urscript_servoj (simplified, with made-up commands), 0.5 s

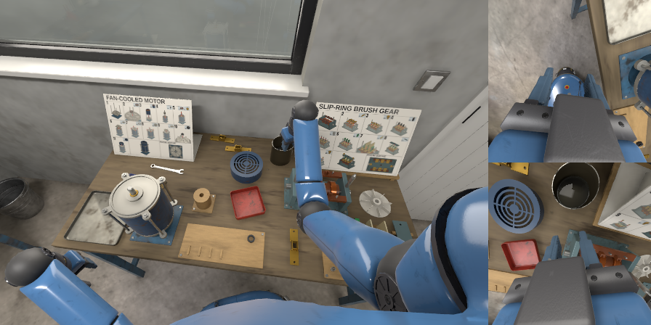R joints 11 29 90 0 -105 -18, 626 -322 215, 25 -4 -97, 11 -99 7, 35. L joints 42 -6 122 0 -107 0, 332 443 134, 13 12 -98, 67 -75 0, 58. Torso joints 745. Base. Head -13 53. Camera 101 -16 863, 59 -13 -80, -22 -98 0
right: servoj([0.1956, 0.4996, 1.5791, 0.0086, -1.8271, -0.3115])
right: rq_move(160)
left: servoj([0.7296, -0.1009, 2.1371, -0.0037, -1.8623, -0.0033])
left: rq_move(99)
set_torso([0.745])
set_base([0.000, 0.000, 0.0000])
set_head([-0.2203, 0.9212])

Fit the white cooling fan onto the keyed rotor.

right: servoj([0.4426, 0.4476, 1.7447, 0.0072, -1.9354, -0.0481])
set_base([0.000, 0.000, -0.0003])
set_head([-0.2180, 0.9203])
